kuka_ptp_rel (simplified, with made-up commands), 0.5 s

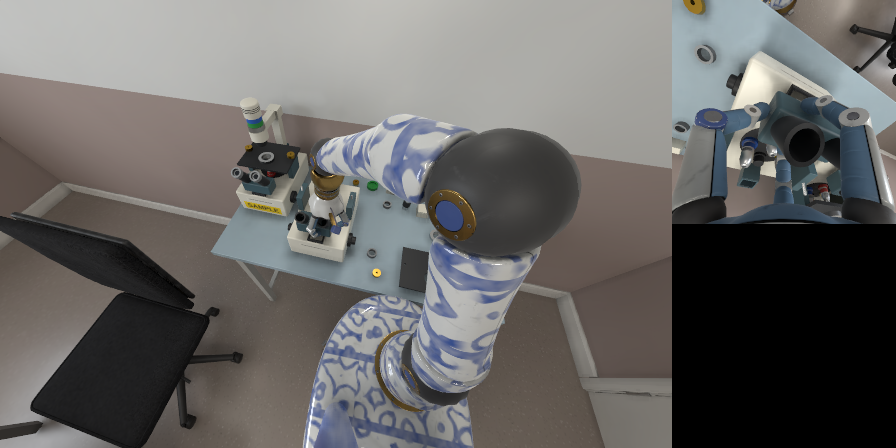R joints -35 13 5 114 2 51 -49, 365 264 168, 0 6 -100, 6 100 6, 45, tips 0 -26 144, 28 14 145, -31 17 145. Torso joints 462. Base. Camera 10 165 715, 55 11 -83, 19 -98 0

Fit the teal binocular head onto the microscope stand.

PTP_REL {A1 -2.84, A2 0.65, A3 -3.59, A4 2.24, A5 2.28, A6 -3.46, A7 -2.24}
GRIP(30.5)
SET_thumb({thumb_x 0.0, thumb_y -1.1, thumb_z 1.0})
SET_index({index_x 0.0, index_y 1.0, index_z 0.0})
SET_middle({middle_x 0.0, middle_y 1.0, middle_z 0.0})
SET_torso({t1 1.1})
